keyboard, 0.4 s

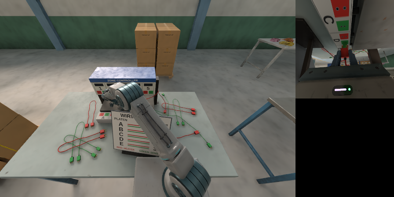R -126 633 514, 70 72 0, -1 0 100, 24. Base. Camera 767, 0 70 71, 100 0 0

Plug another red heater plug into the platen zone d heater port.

> a1 f27 w1 x24
